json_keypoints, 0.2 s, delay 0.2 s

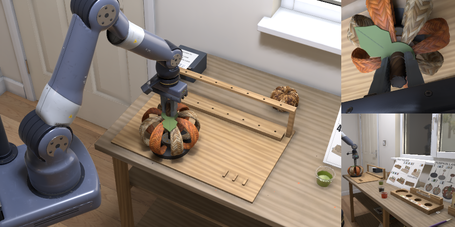R 467 114 906, 0 0 -100, -52 85 0, 22. Base. Camera -55 -1100 2115, 29 67 -68, 91 -41 -2
{"arm": {"points": [467.1, 114.4, 1026.2, 478.4, 96.1, 906.2, 456.4, 132.3, 906.1]}, "base": [0.0, 0.0, 0.000]}

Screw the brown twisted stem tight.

{"arm": {"points": [468.0, 115.0, 1026.8, 483.4, 90.3, 906.9, 453.0, 139.2, 906.8]}, "base": [0.1, -0.1, 0.000]}
